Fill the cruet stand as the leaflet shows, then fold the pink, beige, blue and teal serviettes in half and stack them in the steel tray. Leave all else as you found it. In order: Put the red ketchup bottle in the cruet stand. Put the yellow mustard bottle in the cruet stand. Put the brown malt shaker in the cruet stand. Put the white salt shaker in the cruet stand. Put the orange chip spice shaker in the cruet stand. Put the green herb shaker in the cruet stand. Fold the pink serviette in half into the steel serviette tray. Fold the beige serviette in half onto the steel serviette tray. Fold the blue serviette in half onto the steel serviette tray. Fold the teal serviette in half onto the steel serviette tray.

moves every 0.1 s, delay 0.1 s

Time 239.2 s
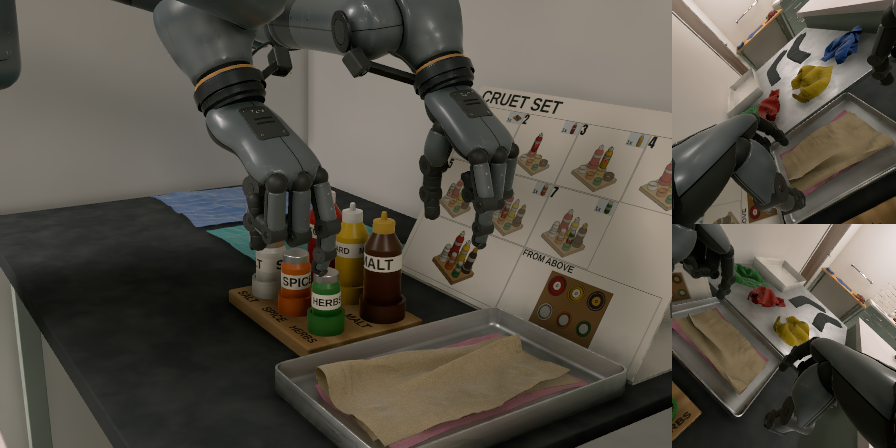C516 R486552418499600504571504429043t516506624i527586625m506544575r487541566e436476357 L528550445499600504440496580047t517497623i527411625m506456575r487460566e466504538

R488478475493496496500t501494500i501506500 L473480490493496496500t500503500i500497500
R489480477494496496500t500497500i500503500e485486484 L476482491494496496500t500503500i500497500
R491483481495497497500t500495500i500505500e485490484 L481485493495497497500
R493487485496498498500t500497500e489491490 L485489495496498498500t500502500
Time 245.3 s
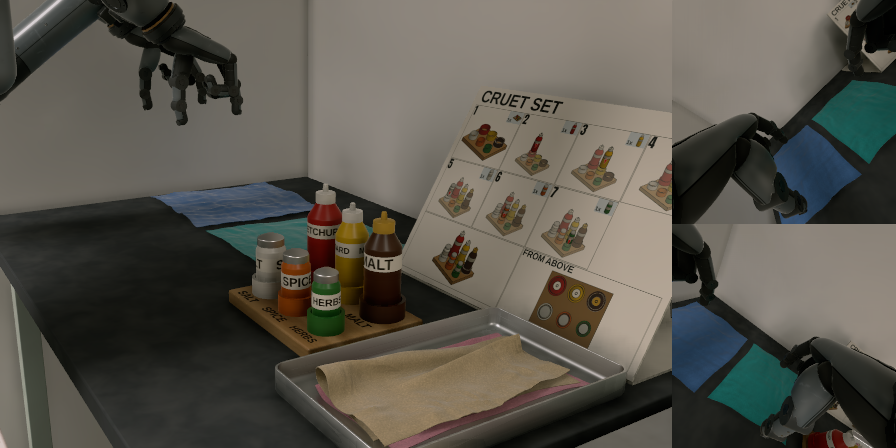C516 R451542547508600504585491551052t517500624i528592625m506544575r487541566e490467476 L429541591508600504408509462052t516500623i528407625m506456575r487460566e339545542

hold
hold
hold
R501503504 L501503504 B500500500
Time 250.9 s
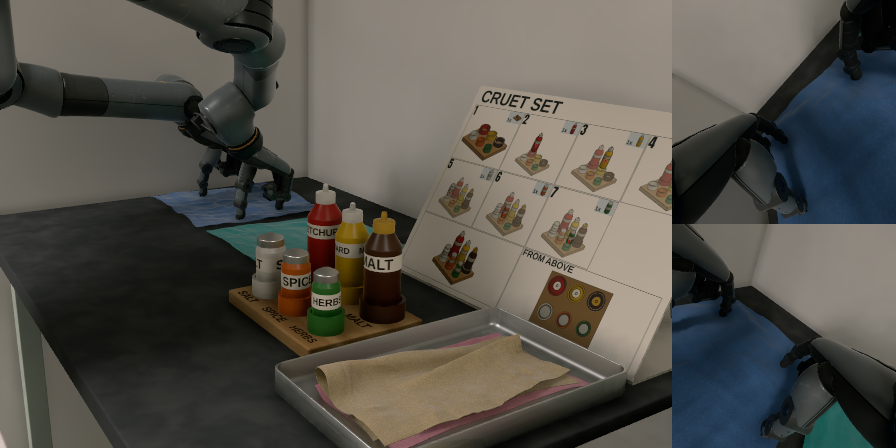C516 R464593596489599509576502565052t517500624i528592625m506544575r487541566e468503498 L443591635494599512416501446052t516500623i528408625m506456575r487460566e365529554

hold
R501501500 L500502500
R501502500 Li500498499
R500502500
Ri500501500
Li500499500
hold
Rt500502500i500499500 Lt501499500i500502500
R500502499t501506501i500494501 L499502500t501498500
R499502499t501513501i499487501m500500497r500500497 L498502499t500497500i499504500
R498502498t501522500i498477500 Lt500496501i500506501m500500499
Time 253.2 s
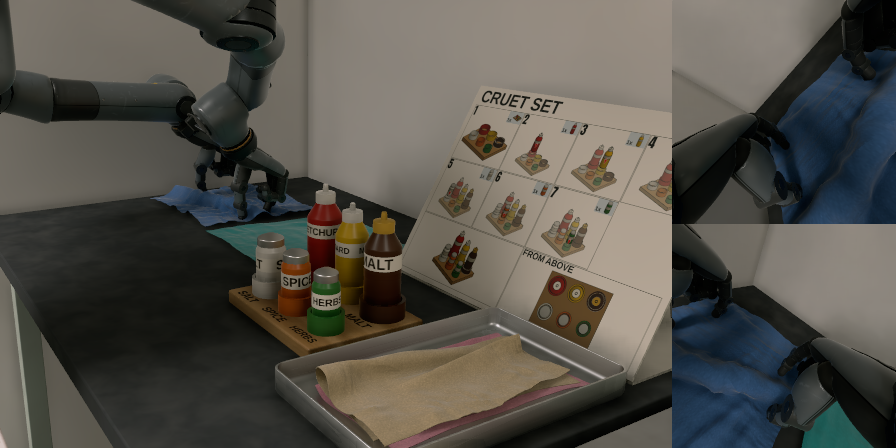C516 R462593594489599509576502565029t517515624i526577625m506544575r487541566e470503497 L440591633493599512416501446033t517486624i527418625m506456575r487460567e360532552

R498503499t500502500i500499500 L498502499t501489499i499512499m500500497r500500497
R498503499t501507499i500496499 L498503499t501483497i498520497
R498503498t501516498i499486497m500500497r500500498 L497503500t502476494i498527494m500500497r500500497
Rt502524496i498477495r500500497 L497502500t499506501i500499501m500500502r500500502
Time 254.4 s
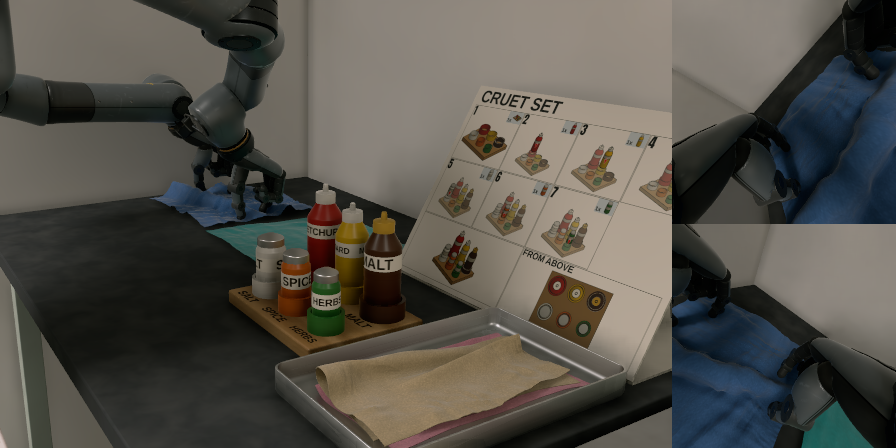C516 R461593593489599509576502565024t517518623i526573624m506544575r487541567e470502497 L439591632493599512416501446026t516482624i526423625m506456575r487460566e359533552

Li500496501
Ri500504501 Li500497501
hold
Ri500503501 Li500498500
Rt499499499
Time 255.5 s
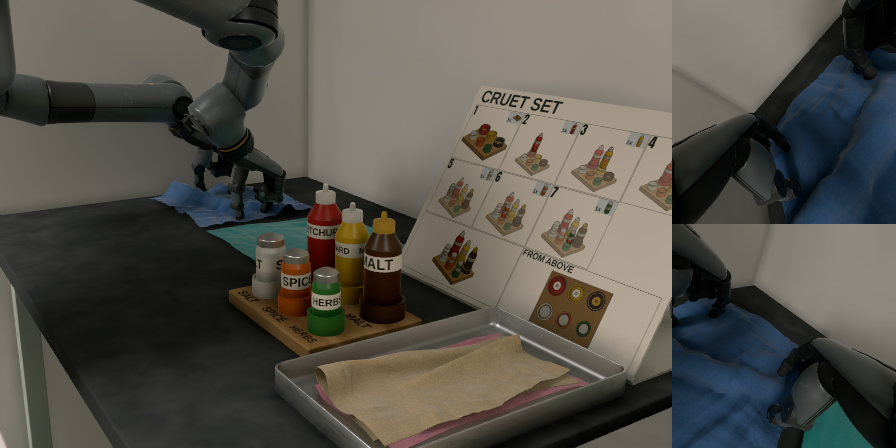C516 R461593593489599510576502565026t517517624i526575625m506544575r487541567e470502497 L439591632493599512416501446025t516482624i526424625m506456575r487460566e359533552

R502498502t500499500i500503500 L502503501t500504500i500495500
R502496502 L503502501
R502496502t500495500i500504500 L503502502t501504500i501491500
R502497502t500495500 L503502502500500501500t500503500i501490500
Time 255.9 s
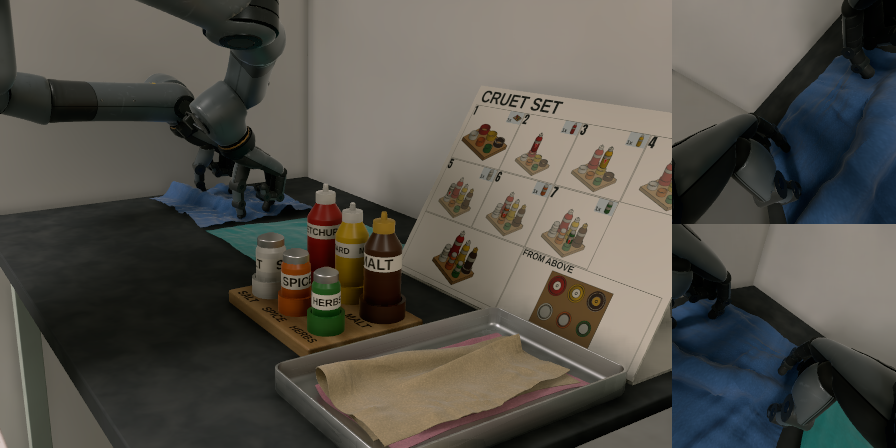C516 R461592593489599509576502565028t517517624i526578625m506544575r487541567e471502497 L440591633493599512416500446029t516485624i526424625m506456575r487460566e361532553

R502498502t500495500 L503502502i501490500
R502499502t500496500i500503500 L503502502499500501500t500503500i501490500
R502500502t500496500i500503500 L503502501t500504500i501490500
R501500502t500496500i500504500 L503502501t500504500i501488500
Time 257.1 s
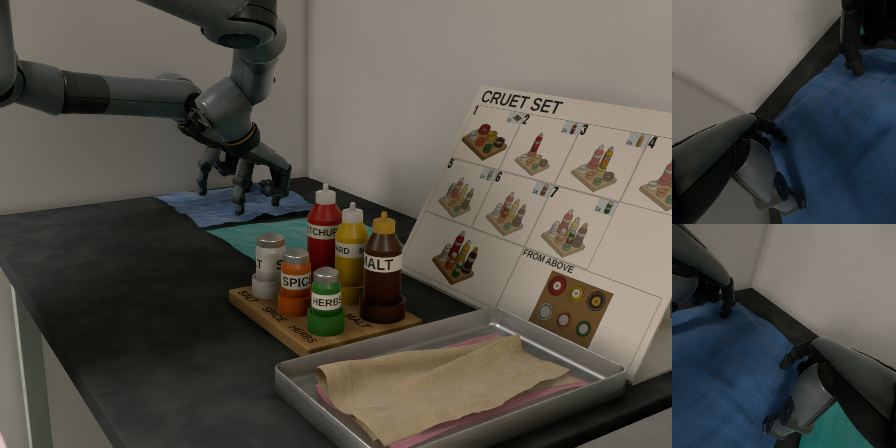C516 R463591595489599509576502565048t516502624i528590625m506544575r487541567e470502498 L442591635492599511416499446051t516498624i528404625m506456575r487460566e366528554

R502504502i500502500 L503502501i500496499
L502501501500500501500i500499500
Li500501500
Li500501500
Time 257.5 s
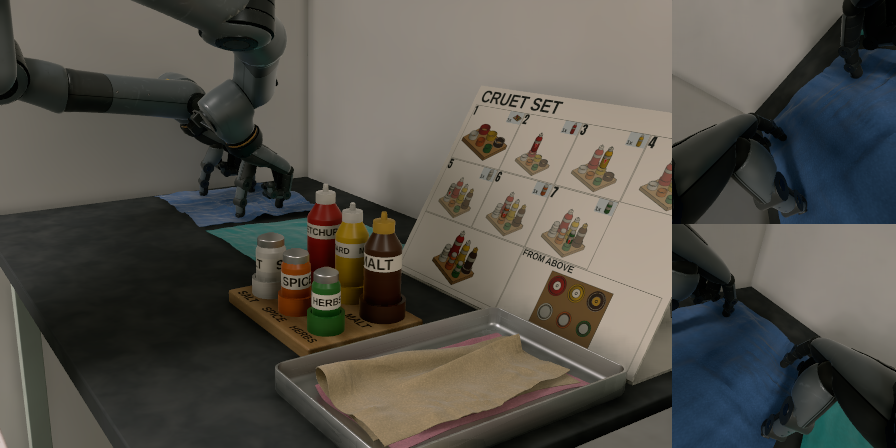C516 R464592596489599509576502565052t516500624i528593625m506544575r487541567e469503498 L443591635491599511416498446055t516500624i528402624m506456575r487460566e367527554

L500502500i500502500
Li500503500
R500501500 Li500503501
R500503500 L499502500500500499500i500504501
R500504500 L499503500501500499500i499505501
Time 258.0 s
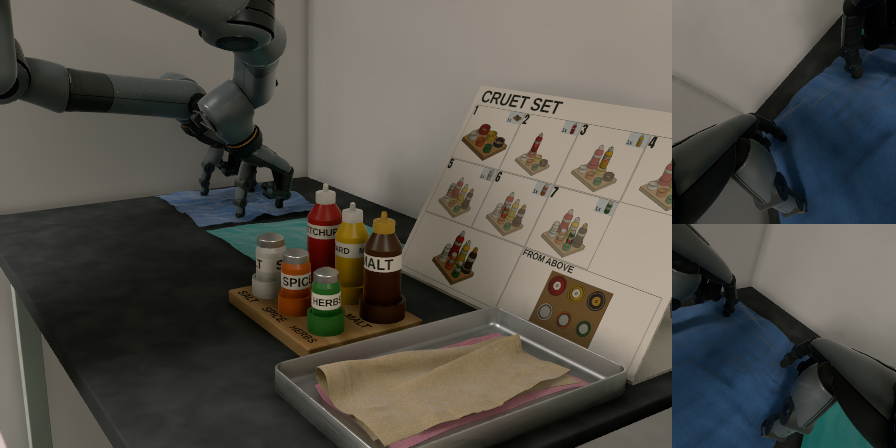C516 R464593596489599509576502565052t516500624i528593625m506544575r487541567e469503498 L444591635492599511416499446054t516500624i528403625m506456575r487460566e367527554

R500503500501500499500 L499503499501500499500
R500502500 L498502499501500499500i499505501
R500502500500500500500 Li499506501
L499502500500500500500
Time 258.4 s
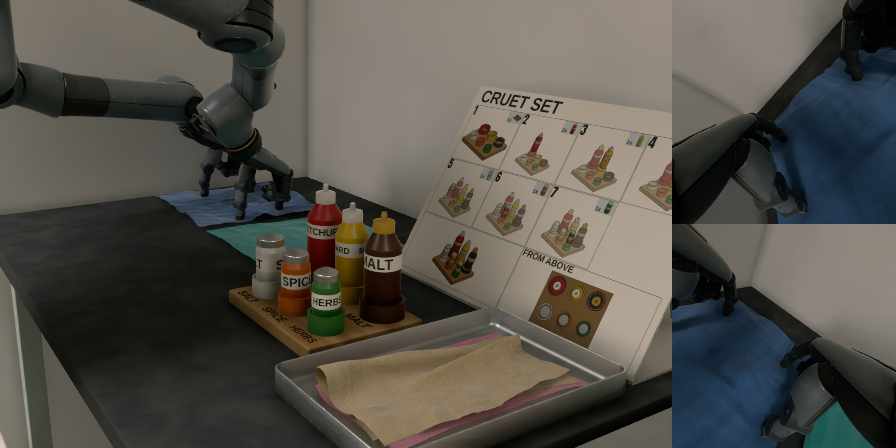C516 R464594596490599510576501565052t516500624i528593625m506544575r487541567e469503498 L444592635494599513416502446053t516500624i528406625m506456575r487460566e365529554

Rt501500500
Li500505500
Rt501499500
Rt501502500i500497500 Lt501497500
R499502499t501507501i500494501r500500499 L498502499t501493501i500507501
R498502498t501516501i499485501m500500497r500500497 L497502499t501484501i499515501m500500497r500500497
R497502498t501524500i498478500 L496502499t501477499i498523499
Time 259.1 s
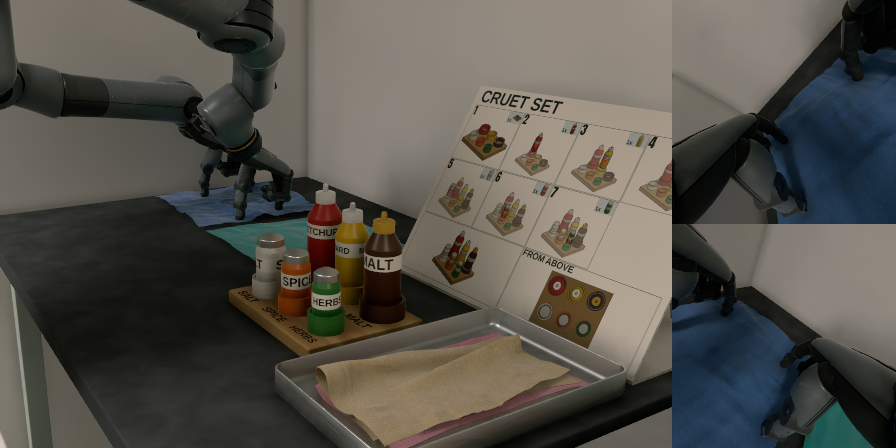C516 R463593595490599510576501565047t517504624i527589626m506544574r487541565e469503498 L443591635495599513416502446046t517496624i527411626m506456574r487459566e364529553

R498503498m500500497r500500497 L496503499t501480499m500500497r500500497
R499504499t501518497i499484497m500500497r500500497 L497504499t501483497i499517497m500500497r500500497
R499504499t501517496i499487496 L498503499t501489498i499510498
R499503499t500507498i500498498m500499500r500500501 L498503500t500498499i500499500m500501500r500500501
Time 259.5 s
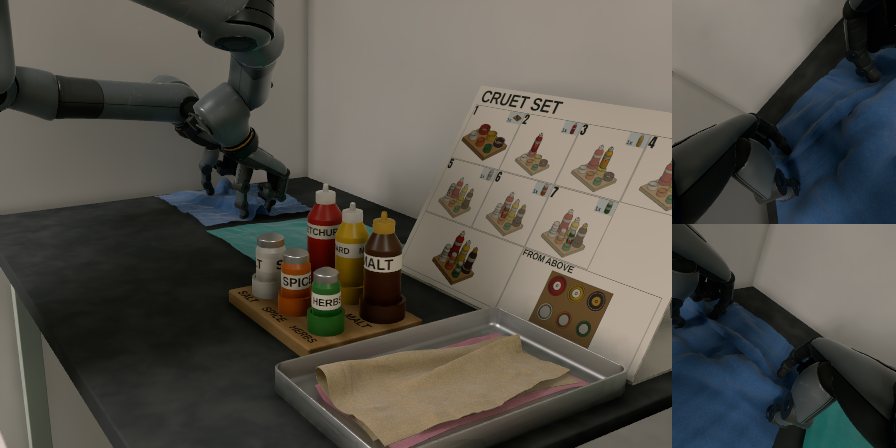C516 R462593595490599510576502565019t517521623i525568624m506544570r487541562e469503498 L442592634494599513416502446016t517477623i525433623m506456570r487459562e363531553

R500502499t500495500i501508501m500500504r500500504 L499502500t500507501i501491502m500500504r500500504
R500502499t499487502i501514503m500500505r500499505 L498502499t499513501i501487502m500500505r500500505
R498502498t499489502i501508502 L497502498t499509501i501489502
R497502498499500501500t499491501i501506501 L497502498499500501500t500506501i501490502
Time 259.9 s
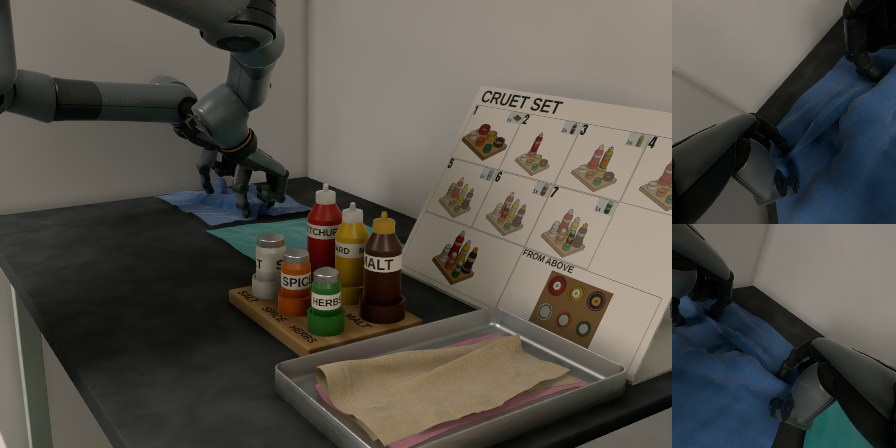C516 R462593594490599510576501565022t517520623i526573624m506544574r487540566e470503498 L441591634494599513416502446023t517482623i526429624m506456574r487460566e361532553

R498503499t499497501i500501501 Lt500498500i500495501
Ri500499500
Rt500505500i500498500
Rt501510499i500493499m500500498r500501498 Lt500498500
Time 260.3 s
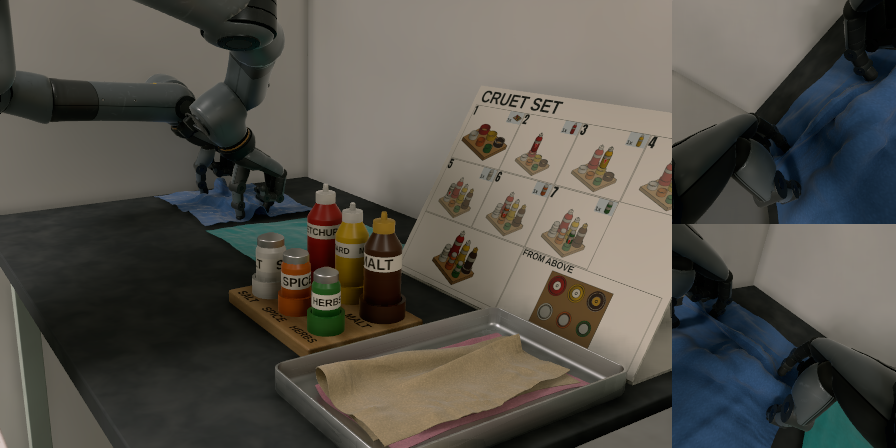C516 R461593594489599509576502565028t517516624i526575625m506544575r487540567e470503497 L440591633494599512416501446024t517482623i526426625m506456575r487459567e361532553

Rt501516497i499488497m500500497r500500497 Lt500496500i500501500
Rt501521495i498481495m500500497r500500497 Li500504500
R500503499t501518496i498483496m500500497r500500497 Lt501489499i499511498m500500497r500500497
Rt501511498i499492499m500500497r500500497 Lt501483496i498519495
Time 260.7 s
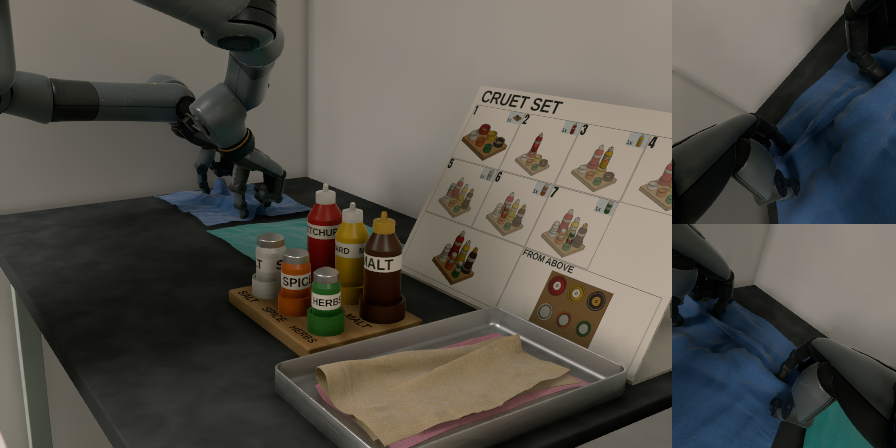C516 R461594593489599509576503565003t517533621i525561622m506544572r487540564e470503497 L440591633494599512416501446020t517479623i526428625m506456575r487459567e361532553

Rt500500501i500502502m500500497r500500497 Lt501484496m500500497r500500497
Rt499494503i500507503m500500497r500500497 Lt500507502i501493502m500500502r500500502
Rm500500497r500501498 L500500500t499513503
Lt499511503i501488504
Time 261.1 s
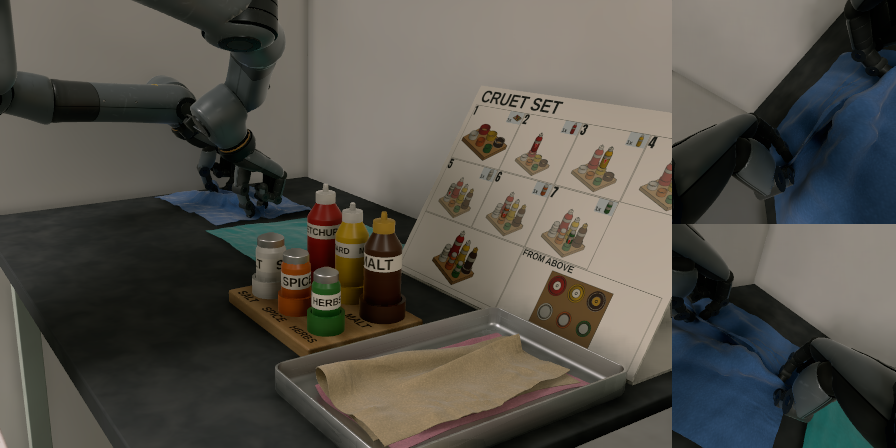C516 R461594593489599509576503565000t518536622i525560623m506544567r487540560e470503497 L440592633493599512416501446010t517472623i525437623m506456574r487460566e361532553

Rt499494501i500504501m500500502r500500502 Lt499505501i500493502m500500501
Rt499492501i500505501m500500506r500499506 Lt500501500i501493502
Rt499490501i500506501m500500507 Lt500499500i501492502
Rt500490501i501507501m500500506r500500505
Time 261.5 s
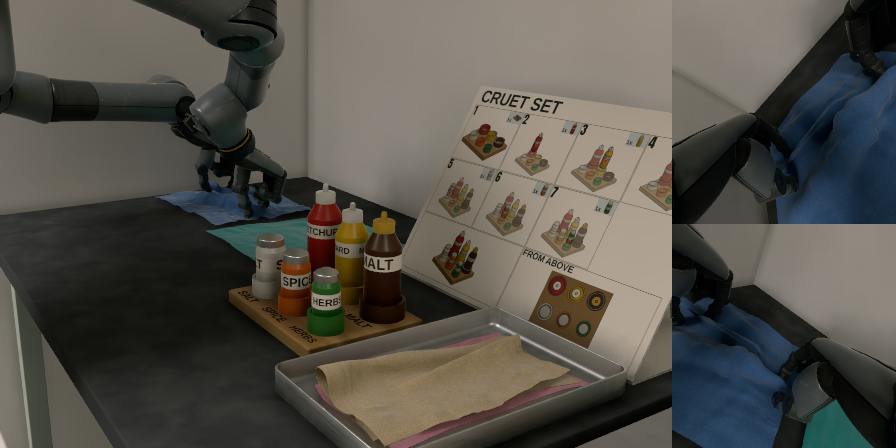C516 R461594593489599509576502565005t517532622i525563624m506544571r487540563e470503497 L440591633493599512416501446015t517477624i525435624m506456575r487459566e361532553

Rt500491501i501507501m500500503 Li501491502
Rt500499501i500503501 Lt500498500i500498501
Rt500507500i500496500m500500499r500500499 Lt501494499i500503499m500500499
Rt501514497i499489497m500500497r500500497 Lt501490498i500508498m500500497r500500497
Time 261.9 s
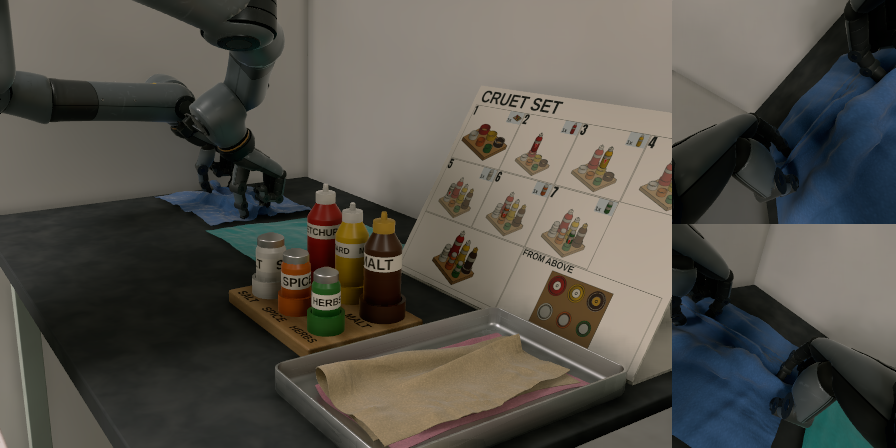C516 R461593593489599509576502565013t517526623i525566624m506544575r487540567e470503497 L440591633494599512416501446013t517475624i525435625m506456575r487459566e361532553

R501503501t502520494i499483494 Lt500499500i500499500m500500501r500501500
Rt500499500i500503501m500500501r500500501 Li500498501m500500501r500500501
Rt499490503 Li500496501m500500502r500500502
Rt499486504i501511504 Li501495502
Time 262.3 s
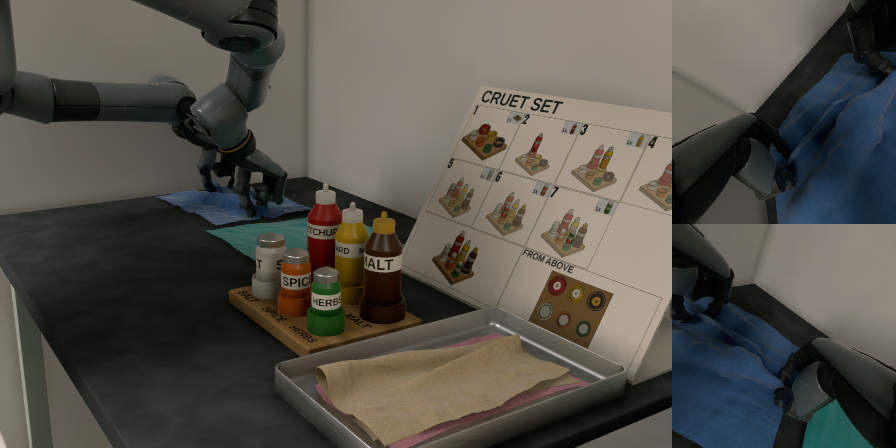C516 R461594593489599509576503565001t518534622i525560623m506544574r487540566e470503497 L440591633494599512416501446009t517472623i525438624m506456575r487460566e361532553

Rt499494502i500504502r500500501 Lt499500500i500497501
Rt500505499i500494499m500500499r500500499 Lt500495499i500503500m500500499r500500499
Rt501513496i499488496m500500497r500500497 Lt501488497i499509497m500500497r500500497
Rt500511497i499490497 Lt502483495i499514495
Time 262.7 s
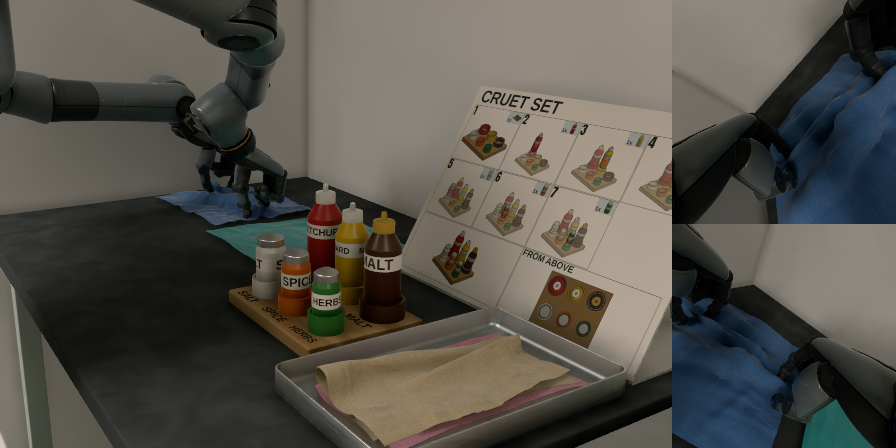C516 R461593593489599509576502565004t517532623i525560624m506544574r487540566e470503497 L440591633494599512416501446007t517470623i525438624m506456574r487460566e361532553

Rt501506499i500497500m500500497r500500497 Lt501488497m500500497r500500497
Rt500499501i500503502m500500497r500500497 Lt500499500i500501500m500500497r500500497
Rt500500501m500500497 Lt500502501i500498501m500500497r500500497
Rt500505499i500497499m500500497r500500497 Lt501497499i500503499m500500497r500500497
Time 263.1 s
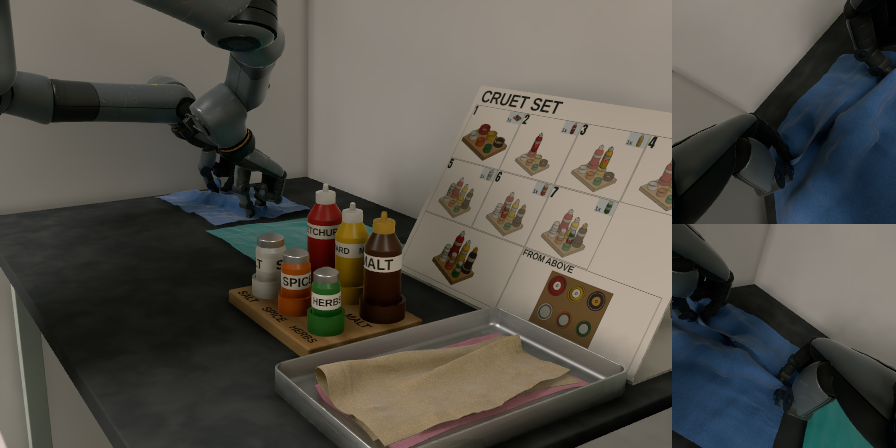C516 R461594593489599509576503565000t518538622i524555623m506544569r487540561e470503497 L440592633493599512416501446000t517462621i524446622m506456570r487460562e361532553

Rm500500497 Lt501493498i500506498m500500497r500500497
Rt501512496i499490496m500500497r500501498 Li500507498m500500497
Rt502515494i499487494m500500497r500501498 Lt500493498m500500497r500499498
Rt502516494i499487494 Lt501491497i500508497m500500497r500499498
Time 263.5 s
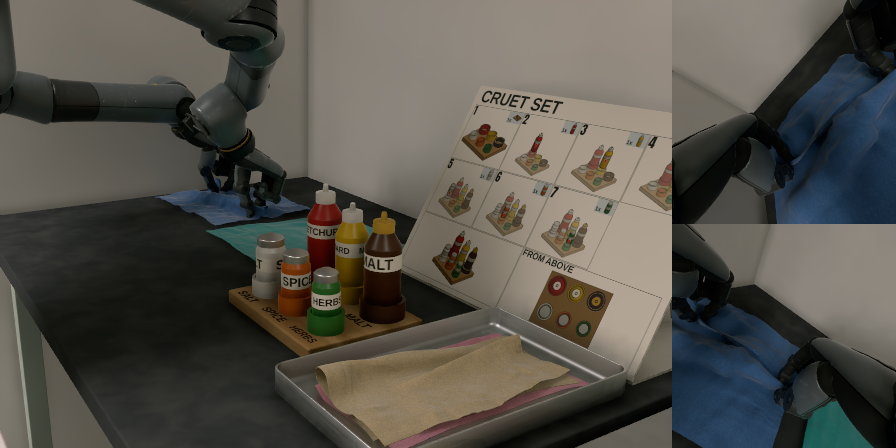C516 R461594593489599509576503565000t517539622i524553623m506544566r487541559e470503497 L440592633493599512416501446000t518461621i524446622m506456567r487459559e361532553

Ri499487494m500501498r500501498 Li499509497
Lm500499498r500499499
Rr500501499 Lt501490497
Ri499486494 Lt501491498r500499499
Lt501496499i500503499
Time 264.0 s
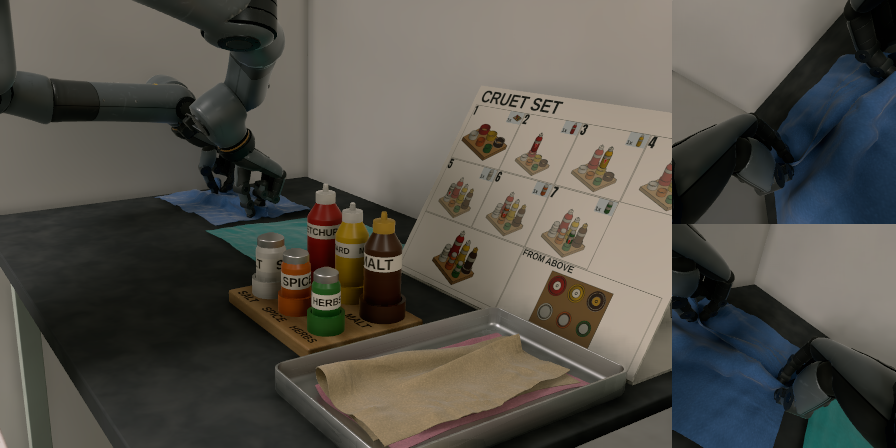C516 R461594593489599509576503565000t517540622i524553623m506545564r486542557e470503497 L440592633493599512416501446000t516460622i524447623m506455563r486457556e361532553

Rt502516494 Lt501494498i499505498
Lt501491497i499508497
Ri499486493 Lt501489497i499510496
Lt502487496i499512495
Lt502485495i499514494
Lt503484494i499515493
Li499516493
hold
Rt502514495i499488495
R502500500t502510497i499491497 L500500501t502489496i499510495m500501503r500501503
R502498501499500501500t502509497i500493497 L499498500t501500500i500499500m500500506r500503506
R502497502t502504499i500497499m500499502r500499502 L499497500501500499500t501506501i501493501m500501510r500501506
R502496502499500501500t501498500i500503500m500500506r500499505 L498497499t501508502i501493502m500501508r500501506
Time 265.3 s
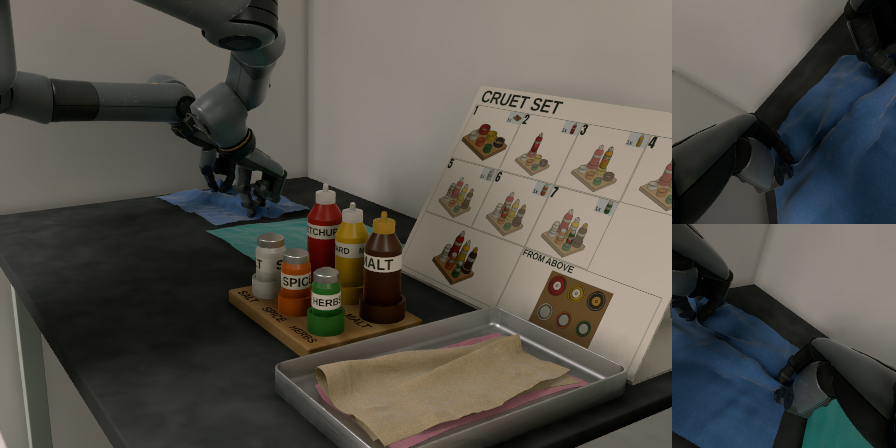C516 R461593594488599508576504565000t516539622i524553623m506545564r486542557e470502497 L440591633493599512416501446000t516460622i524446624m506456568r487460560e360533552

R502496502499500501500t501491501i501509501m500498508r500500507 L498497498501500498500t501510501i501491501m500500505r500500505
R503497502499500501500t501492502i501508502m500499508r500500507 L497497498501500498500t500505500i500496500m500500502
R503499503499500502500t500490501i501510501m500500506r500499505 L497498498501500498500t500504500i500496500r500500502
R503500503499500502500t499495501i500504501r500499503 L498500498
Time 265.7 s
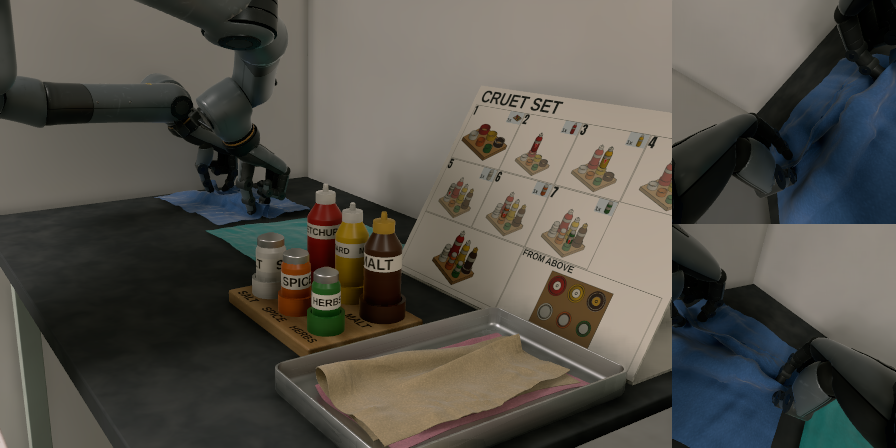C516 R462592594486599507576506565004t517532624i525561625m506543573r487541564e470502498 L439590633496599514416504447006t517469623i525438625m506456574r487460566e357535551

R503501502499500501500t499495500i500505500 L498502498501500499500t500503500i500498500
R502502502499500501500t500497500 L498502499
R501503501i500502500 L499502499i500499500
R500503500 L500503500
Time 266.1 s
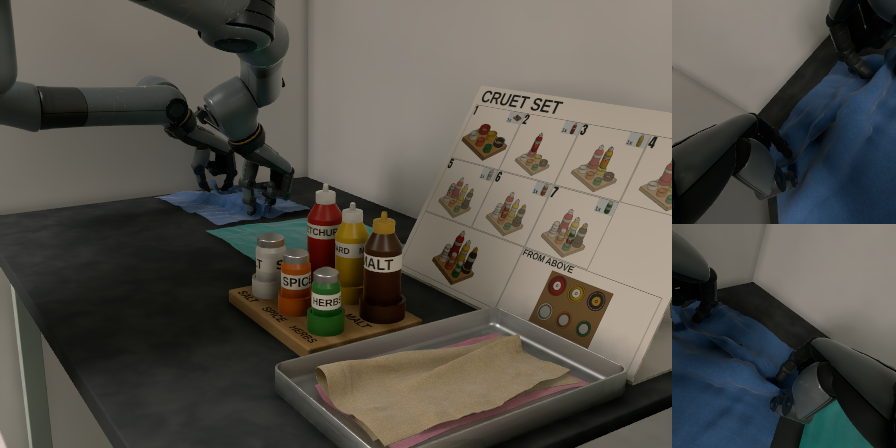C516 R463593595484599505576509565013t517526624i525567625m506544575r487541566e468504498 L438591632497599515416506447010t517472623i525435625m506456575r487460567e355536551

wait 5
L500501500
Ri500501500
hold
hold
R500501500
Lt500500501
L501502500
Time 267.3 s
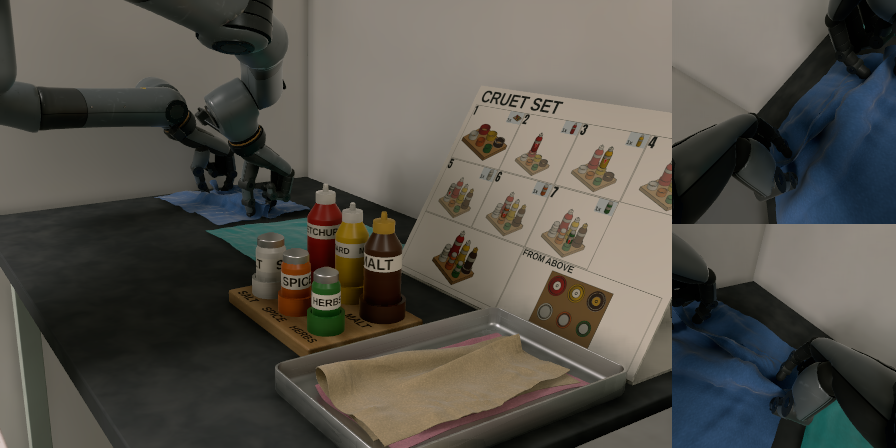C516 R463593595484599505576509565013t517526624i525567625m506544575r487541566e468504498 L438591632497599515416506447010t517472623i525435625m506456575r487460567e356536551

R500502500t500501500 L501503500
Rt500502500i500499500 Lt501495499i500503499
Rt500507499i499494499m500500499r500500499 L499504500t501489497i499509497m500500498r500500498
R501503501500500499500t501512497i499489497m500500497r500500497 Lt502482495i499515495m500500497r500500497
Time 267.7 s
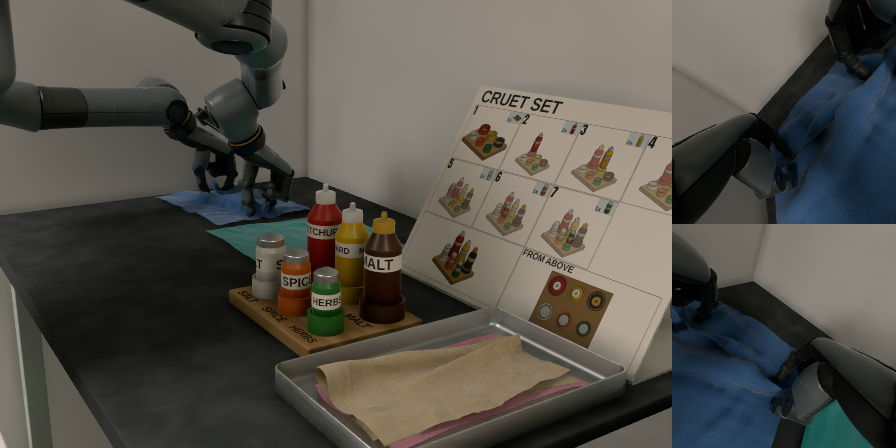C516 R463593595484599505576508565012t517527624i525567625m506544575r487541566e468504498 L438591632497599515416506447009t516472624i525437624m506456575r487460567e356536550

Rt502519494i499482494 Lt503479493i499517494m500500497
Rt502517494i499483493m500500497r500500497 Lm500500497r500500497
R500500500501500500500t501512496i499489496m500500497r500500497 Lt502488496i499510496m500500497r500500497
Rm500500497 L499501500499500501500m500500497
